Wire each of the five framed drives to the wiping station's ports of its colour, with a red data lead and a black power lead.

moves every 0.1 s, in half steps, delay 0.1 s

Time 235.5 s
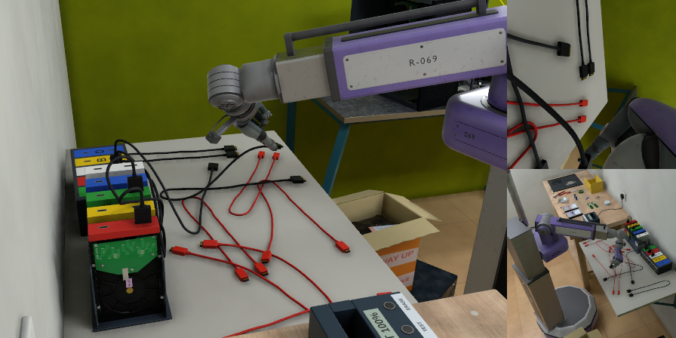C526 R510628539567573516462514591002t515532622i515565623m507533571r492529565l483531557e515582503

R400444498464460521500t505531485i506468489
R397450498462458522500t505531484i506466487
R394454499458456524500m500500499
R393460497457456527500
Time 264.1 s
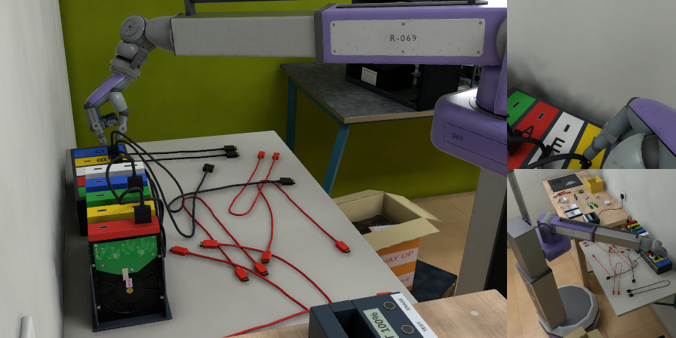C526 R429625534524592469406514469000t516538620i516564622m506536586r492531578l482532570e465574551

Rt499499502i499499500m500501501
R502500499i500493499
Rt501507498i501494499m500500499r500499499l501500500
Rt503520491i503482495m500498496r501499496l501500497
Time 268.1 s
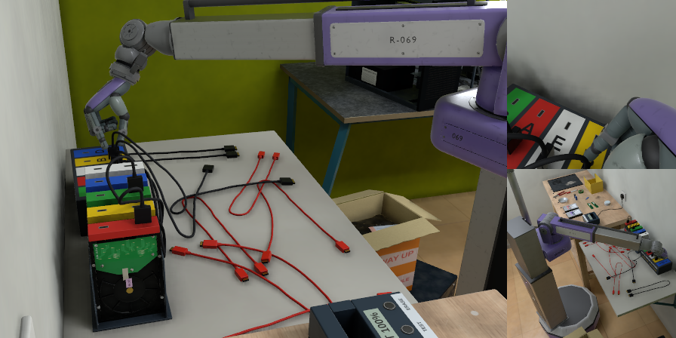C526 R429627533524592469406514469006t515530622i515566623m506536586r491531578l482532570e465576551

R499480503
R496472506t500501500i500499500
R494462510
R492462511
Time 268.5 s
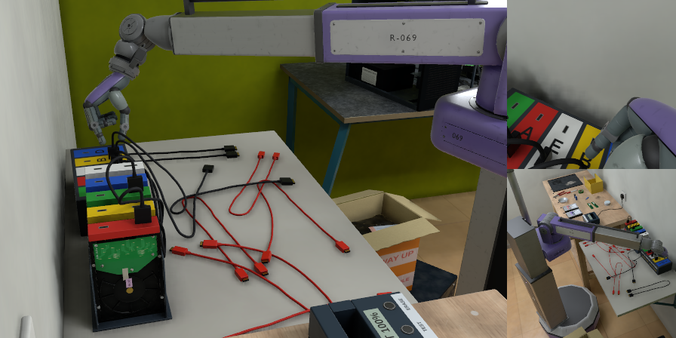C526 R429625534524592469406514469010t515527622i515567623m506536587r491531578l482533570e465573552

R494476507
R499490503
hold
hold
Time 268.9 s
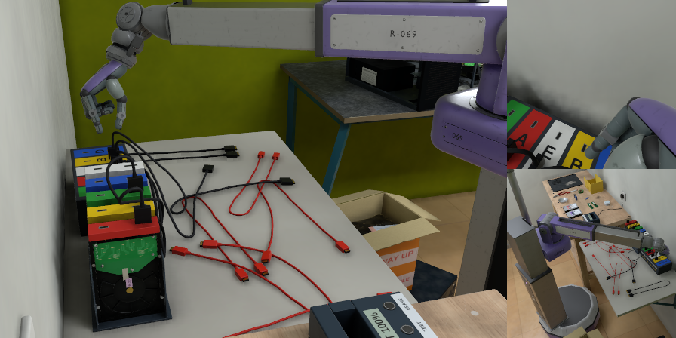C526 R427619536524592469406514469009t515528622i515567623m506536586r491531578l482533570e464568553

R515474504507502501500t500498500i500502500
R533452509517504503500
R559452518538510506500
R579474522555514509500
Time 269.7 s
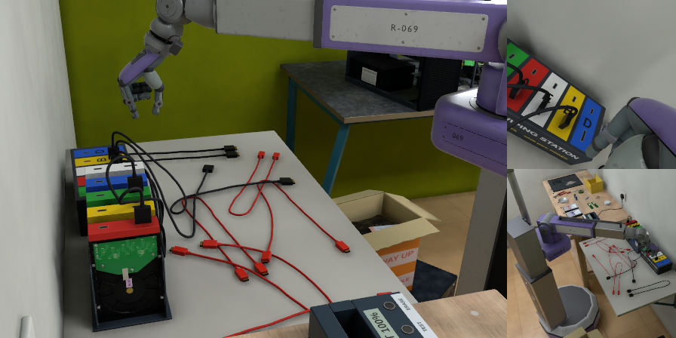C526 R448614544515598515402517489012t515526622i515569623m506536587r491531578l482533570e488559537

R594560531568516512500
R589572529565514511500
R582584528560512510500
R573590523553510508500
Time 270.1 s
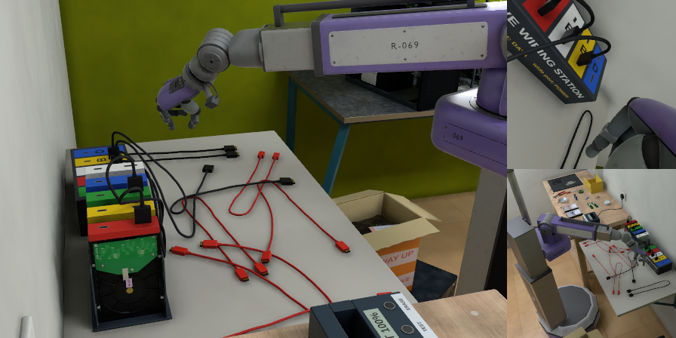C526 R466626552512583554401510506012t515526622i515569623m506536587r491531578l482533570e509573520

R557588517538508506500
R538580511524504504500
R520566506512502501500
R512552503
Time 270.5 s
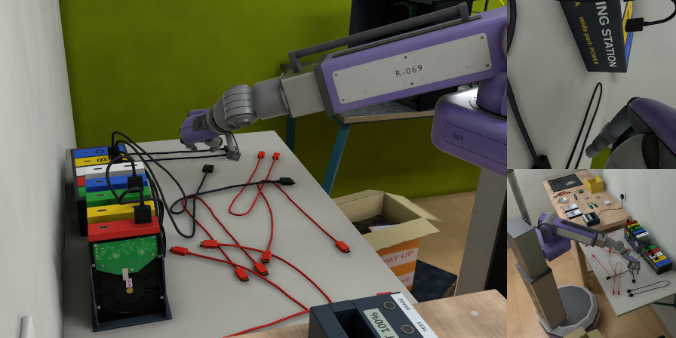C526 R476642556511569572401504512012t515526622i515569623m506536587r491531578l482533570e520593513

R505530502
hold
hold
hold
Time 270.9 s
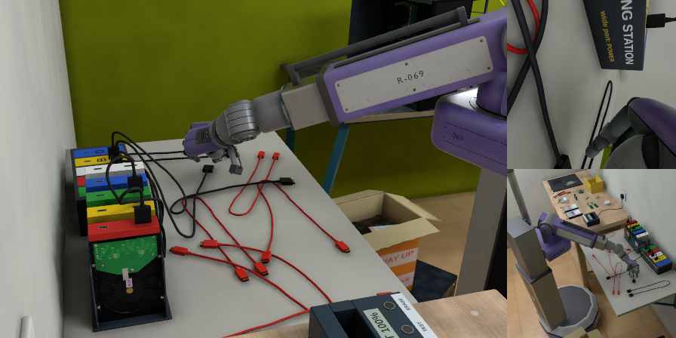C526 R477647556512568572401504512012t515526622i515569623m506536587r491531578l482533570e521599513

hold
hold
R500500500
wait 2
R502514510
R506528517498498501500
R505532515
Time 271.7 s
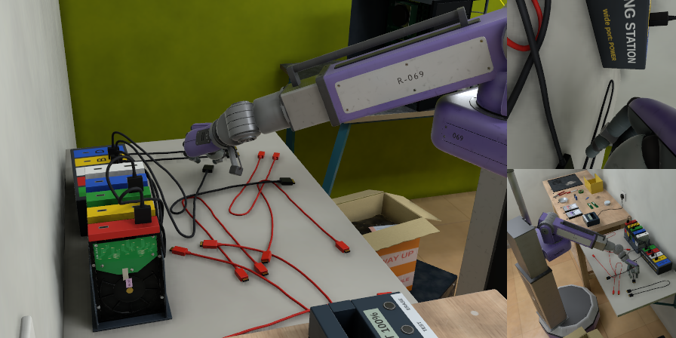C526 R477649557512568572401504512012t515526622i515569623m506536587r491531578l482533570e521600513

R503524505
R500516500
R500512500
R500508500
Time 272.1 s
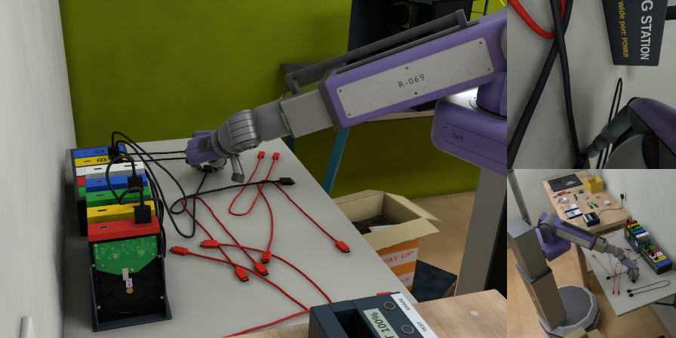C526 R477654559511569572401504512012t515526622i515569623m506536587r491531578l482533570e521604515

R500506500
R500506500500500500500
Rt501500500
hold
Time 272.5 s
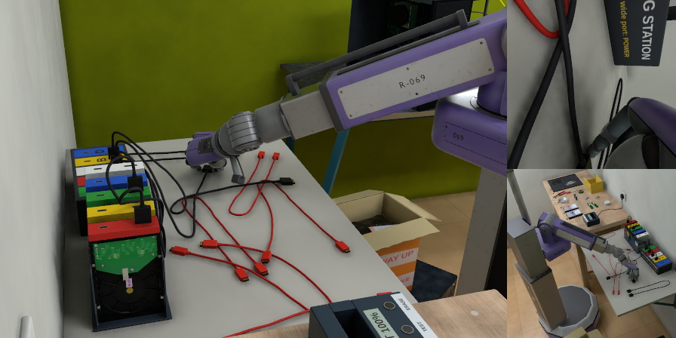C526 R477654559510569572401503512011t514526622i515569623m506536587r491531578l482533570e521605515

hold
Rt501503500i501494499
Rt501505500i501493499
Ri501494499
Rt501504500i501496500
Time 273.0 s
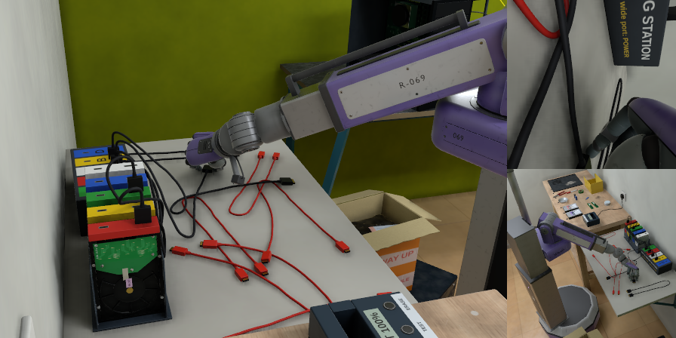C526 R477654559510568572401503511009t514529622i515569623m506536587r491531578l482533570e521605515

Rt501504500
Rt501504500
Rt501505500i501494499
Rt502503499i501495499
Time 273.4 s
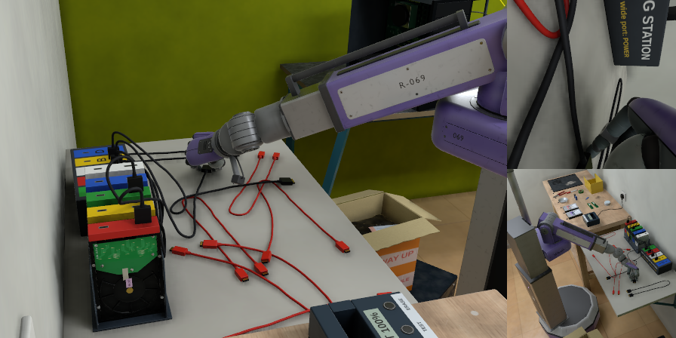C526 R477654559510568572401503512006t514531622i515569623m506536587r491531578l482533570e521605515

Rt502508497i501489498m500499498r500499497l501499499
Rt503513495i503483497m501498496r500499496l501499496
Rt503513495i503482496r500499496l502499496
Rt502512496m500498496r500499496l502500496
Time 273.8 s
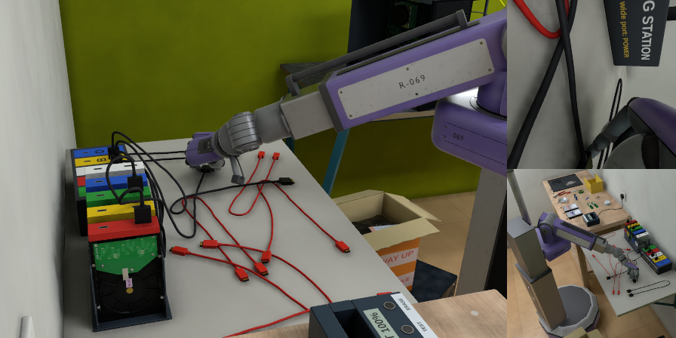C526 R477654559510568572401503511004t514534621i515568623m506536585r491531576l482532568e521605515

R502502499m500498496r500499496l502500496
R502496499t502511496m500498496r500499496l501499496
R503486501m500499496r500499496l501499496
R501476502m500499496r500499496l500499496
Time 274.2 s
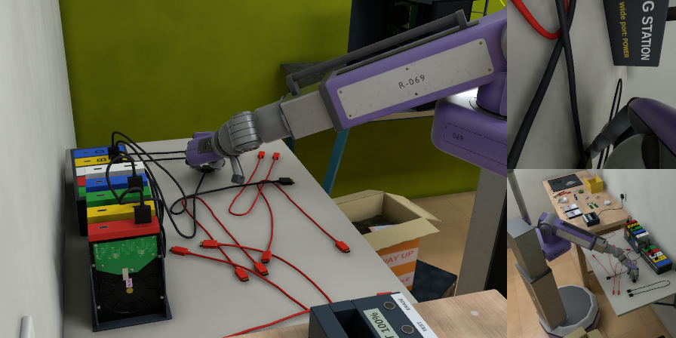C526 R477654558510569572401503511002t514533621i515567623m507533580r492530572l484531563e521605515

R500466500t501509497i501489498m500499496r500499496
R499458498t500505498i500493499m500499496r500499496l500500498
R499460498m500500497r500500496
R502476499i501493499l500501501
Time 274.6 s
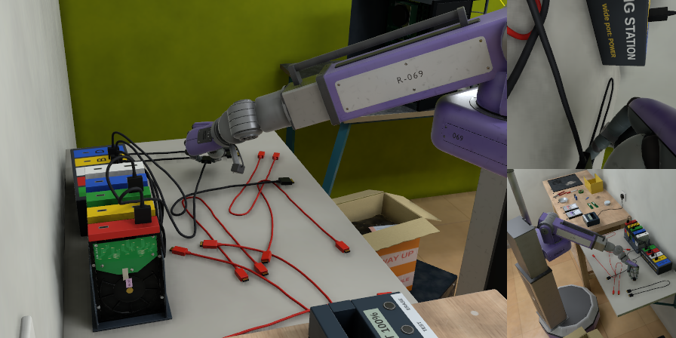C526 R477648559511569572401504511003t514532622i515567623m507532575r492528568l483530559e522600515

Rr500501498
hold
hold
R495472489497500499500t501508498i501492499
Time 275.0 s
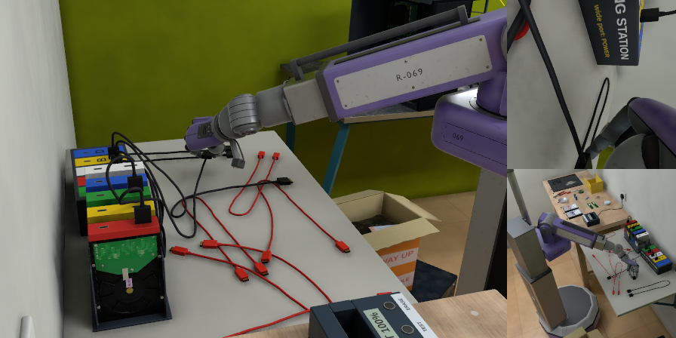C526 R477645558511569572401504511003t514531621i515566623m507532574r492529567l483531559e522597515

R491446476493498499500m500500499r500500498
R485428454479496499500r500500497l501500500
R480426439466494498500
R473426424455490499500t501510497m500500499
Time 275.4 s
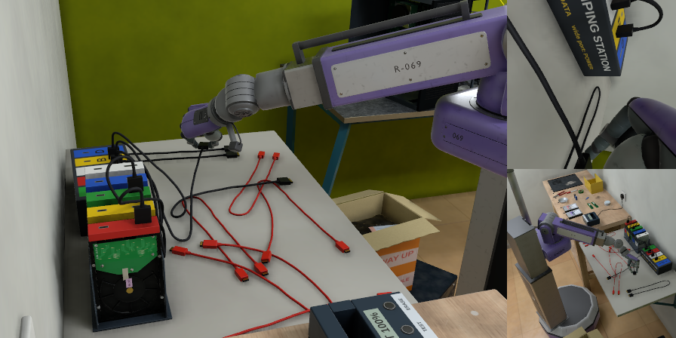C526 R475635552510575566401505510003t514531622i515566623m507532573r492529566l483531558e521589513

R470430417448488498500t501512496i501490498m500500498l501500500
R467434412445488497500t502513496i502488498
R466436410445488497500t502515495i502486497m500500498r500500497
R467440407445488497500t502516494i502484496
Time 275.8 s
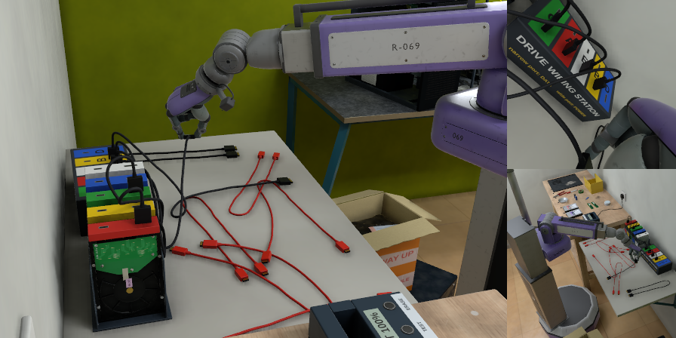C526 R469622535508592538400509500003t514532622i516566623m507532571r492529565l483531557e517571513

R467444407445488497500t502518494i502482496
R466450408444490498500l501500500
R466454408444490498500t503518494
R466456408443490496500t503518493
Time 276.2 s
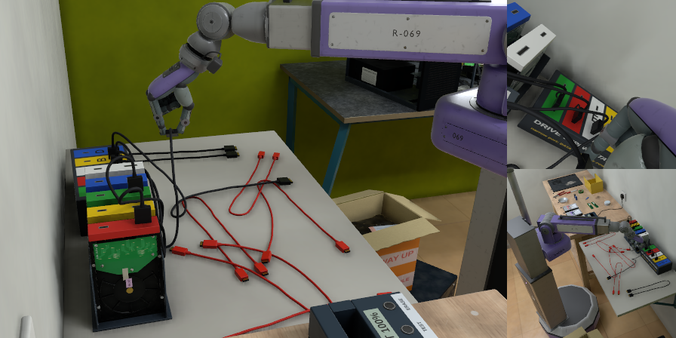C526 R462612515508600504401508489002t514531622i515564623m507532570r492529564l483531557e511560514

R465460406443488496500
R464464404441488497500
R465472406444490498500
R469486415452492496500
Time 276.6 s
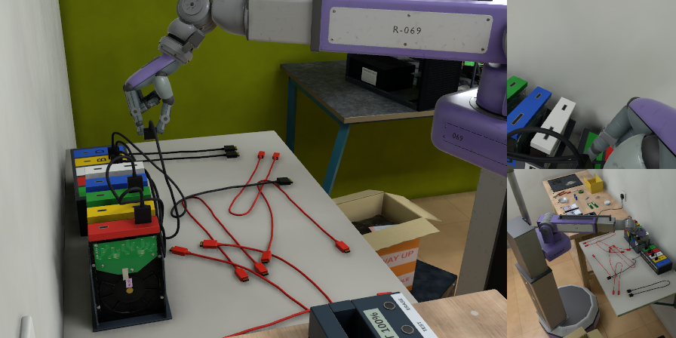C526 R455604496511594468402504479003t514531622i515564622m507532570r493529564l484531556e502557515

R472500427461492496500i502485496l500500501
R482516449475496498500
R490528469
R496522486496500500500t503516495i502486497
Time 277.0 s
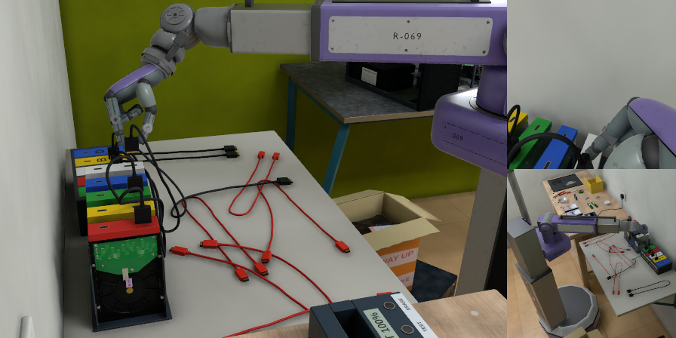C526 R450604483514585449403500474002t514532622i515565623m507532570r493529564l483531557e494562513

Rt502510497i501491498l501500500
Rt502508498i501493499l501500501
Rr499500499
Rm500500501
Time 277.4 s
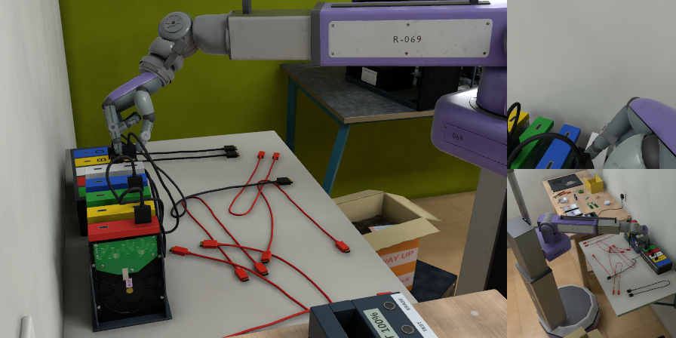C526 R450607481514584447403500474003t514532622i515567623m507532570r493529564l483531556e493565512

hold
hold
R502502499493500499500
R501504502483500497500
R502506504478498495500
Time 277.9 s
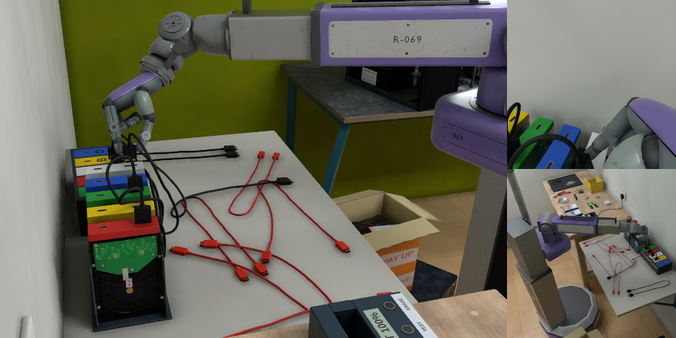C526 R450607481514584447403500474003t515531622i515566623m507532571r492529564l483531557e493566513

R502506504479498497500
R501504502486498498500
hold
hold
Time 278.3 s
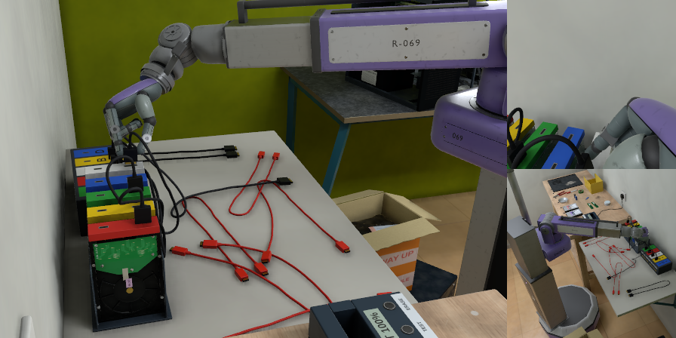C526 R450608481516575436404498473003t515531622i515566623m507532571r492529564l483531557e492571517

hold
R503500501503500501500
hold
R500502500503500501500
R500504500
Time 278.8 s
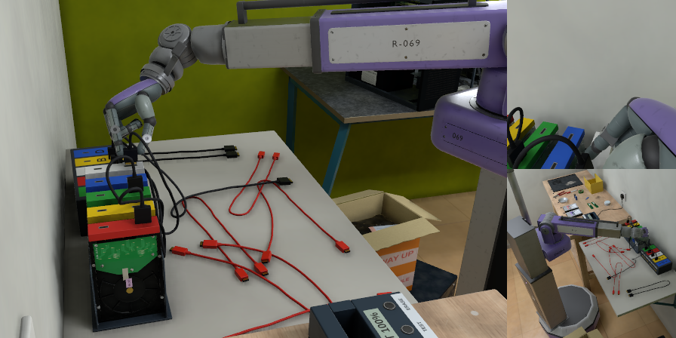C526 R450608481517575436404498473003t515531622i515566623m507532571r492529564l483531557e492571517

R500506500
R501506502503500501500
R501506502512500503500
R500504504523500507500t500510496i501491498
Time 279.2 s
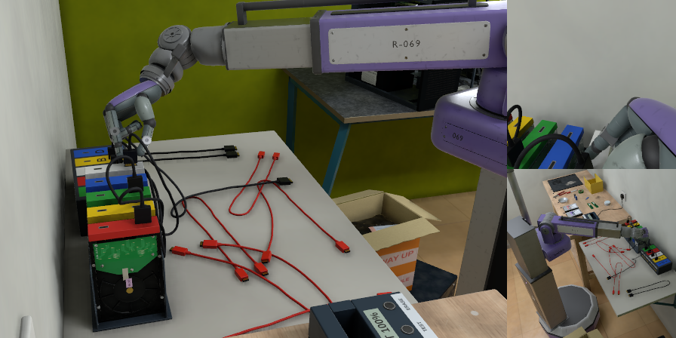C526 R450609481516576437404498473003t515531622i515566623m507532571r492529564l483531557e492571517

R501502502530500508500t499512496i501489498
R502500499533500509500t499513495i502486497m500500499
R503500496533500509500t499514495i502484496l500500501
R504500494530500508500t500515495i503482496
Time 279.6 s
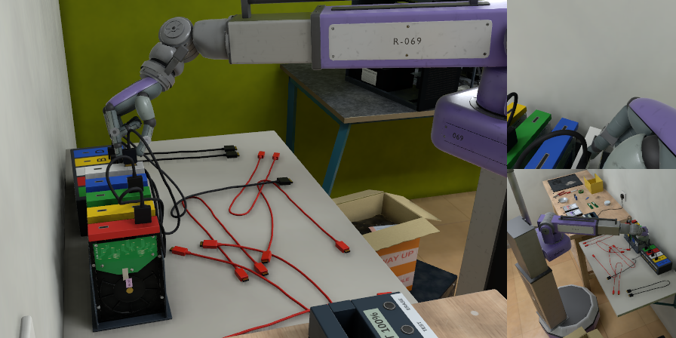C526 R450610482513586451404498473002t516533621i515567623m507532571r492529564l483531557e494567512

R502500495520502506500t500516494i502481495
R503502496l501500500
R502504499503500501500
hold
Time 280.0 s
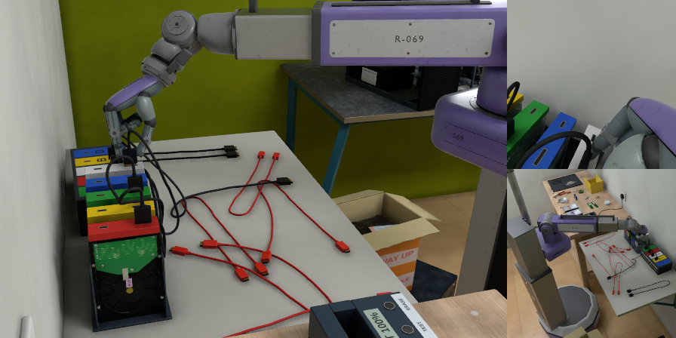C526 R450609482509593463404498473002t515533621i515566623m507532570r492529564l482531557e496563507

hold
hold
R502504499t501520492i504477494l501500501
R503504496t503531485i506466487m500500501l501500502
R504506498t503534482i507462484l501500501
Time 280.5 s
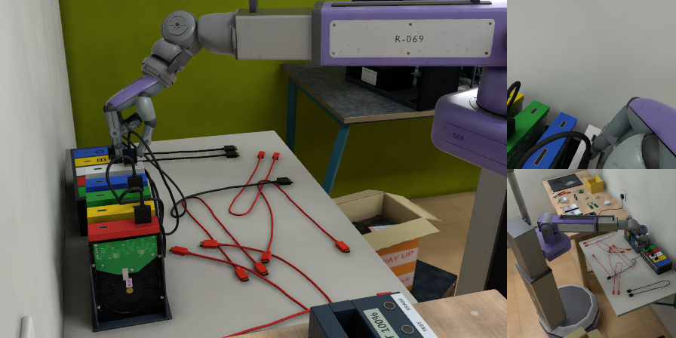C526 R450609481509593464404498473001t515533621i516566623m507532570r492529564l483531556e496563507

R504506500500502500500t504535481i507461483m500501500
R504506503m500500499
hold
R498508501
